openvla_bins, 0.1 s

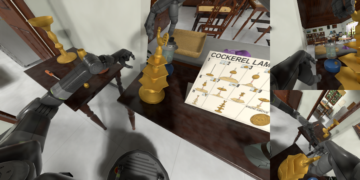R 93 -207 346, 4 62 78, -96 -19 20, 46, tips 15 16 124, 21 77 125, 4 77 125, -12 78 122, -28 80 109. L -17 -166 541, 70 26 67, -25 96 -12, 24, tips 15 -19 125, 15 -74 126, 6 -43 74, -10 -41 66, -21 -39 59. Base. Camera 500, -4 -62 -78

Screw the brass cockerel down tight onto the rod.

129 129 128 128 125 124 122 128 128 128 128 128 128 128 128 128 128 128 128 128 128 128 128 128 128 128 128 128 65 128 128 128 128 128 128 128 128 128 128 128 128 128 128 128 128 128 128
